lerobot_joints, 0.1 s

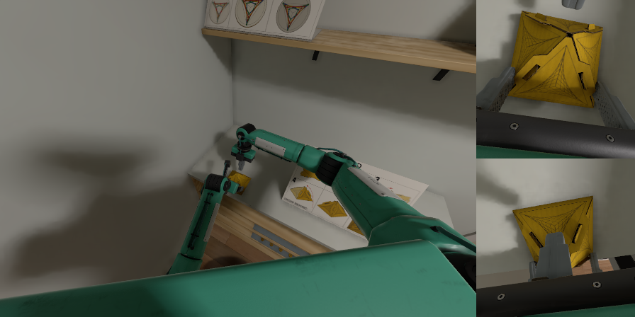R joints 60 19 -73 69 -107 87 81, 639 -85 75, -17 12 -98, -58 -81 0, 0. L joints 8 -9 -24 96 2 -72 168, 568 -35 35, 46 -33 -82, -58 -82 0, 95. Torso joints 768. Base. Head -7 49. Camera 132 -10 736, 65 -8 -75, -12 -99 0
{"right_j1.pos": 59.7, "right_j2.pos": 19.4, "right_j3.pos": -72.6, "right_j4.pos": 68.9, "right_j5.pos": -106.7, "right_j6.pos": 87.1, "right_j7.pos": 81.0, "right_grip.pos": 0, "left_j1.pos": 7.5, "left_j2.pos": -8.6, "left_j3.pos": -24.3, "left_j4.pos": 96.4, "left_j5.pos": 2.1, "left_j6.pos": -72.5, "left_j7.pos": 168.5, "left_grip.pos": 86, "t1.pos": 768.3, "forward.pos": 0.0, "left.pos": 0.0, "turn_left.pos": 0.0, "pan.pos": -6.8, "tilt.pos": 48.8}

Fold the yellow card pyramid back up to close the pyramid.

{"right_j1.pos": 59.7, "right_j2.pos": 19.3, "right_j3.pos": -72.6, "right_j4.pos": 68.6, "right_j5.pos": -106.6, "right_j6.pos": 87.2, "right_j7.pos": 80.8, "right_grip.pos": 1, "left_j1.pos": 7.6, "left_j2.pos": -8.6, "left_j3.pos": -24.3, "left_j4.pos": 96.1, "left_j5.pos": 1.9, "left_j6.pos": -72.1, "left_j7.pos": 168.5, "left_grip.pos": 78, "t1.pos": 768.1, "forward.pos": 0.0, "left.pos": -0.1, "turn_left.pos": 0.0, "pan.pos": -6.7, "tilt.pos": 48.7}
